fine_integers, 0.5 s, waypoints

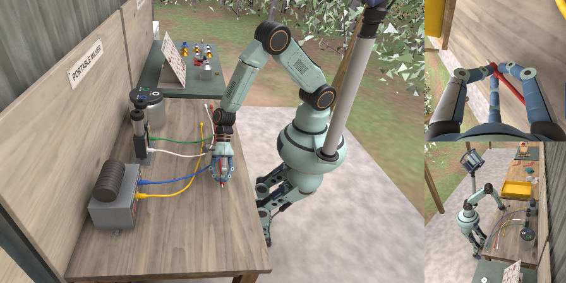R 324 384 881, -15 67 -73, 19 -71 -68, 12, tips 0 -11 144, 14 6 146, -14 6 145. Base. Camera 291 1057 1607, 10 -77 -63, -98 -20 8
32394,38402,88096,-23720,-3018,963,1190,0,-1121,14404,1408,576,14564,-1416,611,14536,0,0,0

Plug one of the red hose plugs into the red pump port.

38527,45756,90856,-25368,2152,-1990,0,0,-482,14109,-694,-125,13362,588,-87,13336,2,3,-1
